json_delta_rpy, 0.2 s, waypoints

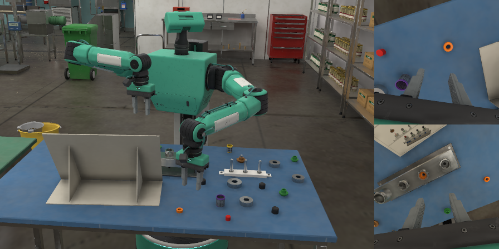R 511 2 1099, 0 1 -100, 0 -100 -1, 46. L 754 322 939, 0 0 -100, -17 -99 0, 47. Base. Camera 1953 748 1634, -88 -33 -34, -36 93 2

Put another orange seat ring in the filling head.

{"right": {"position": {"x": -10.9, "y": -39.0, "z": -37.5}, "rotation": {"roll": -0.1, "pitch": 0.3, "yaw": 0.0}}, "left": {"position": {"x": 27.9, "y": -18.4, "z": -35.4}, "rotation": {"roll": 0.2, "pitch": -0.5, "yaw": 0.0}}}
